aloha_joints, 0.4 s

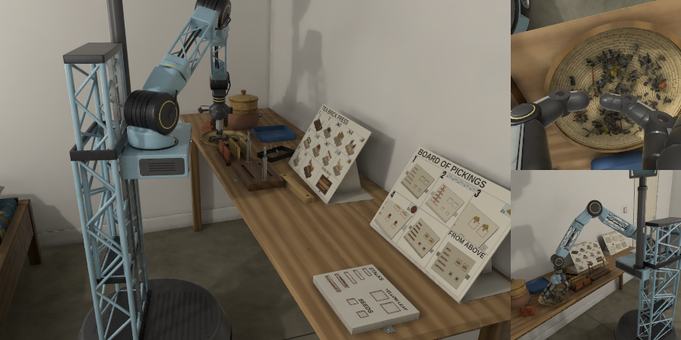R joints -57 50 20 95 -23 36 0, 291 692 818, -1 7 -100, 4 100 7, 13, tips 0 -21 158, 30 124 157, 0 15 160, -30 125 157. Torso joints 491. Base. Camera 249 -1472 1520, 9 92 -38, 100 -10 1
[-0.990, 0.864, 0.350, 1.659, -0.401, 0.625, 0.006, 0.08, 0.000, -0.021, 0.158, 0.030, 0.124, 0.157, 0.000, 0.015, 0.160, -0.030, 0.125, 0.157, 0.491, 0.000, 0.000, 0.000]

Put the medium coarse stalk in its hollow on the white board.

[-0.993, 0.876, 0.344, 1.659, -0.405, 0.612, 0.009, 0.05, 0.000, -0.017, 0.158, 0.030, 0.125, 0.157, 0.000, 0.014, 0.160, -0.030, 0.124, 0.157, 0.491, 0.000, 0.000, 0.000]
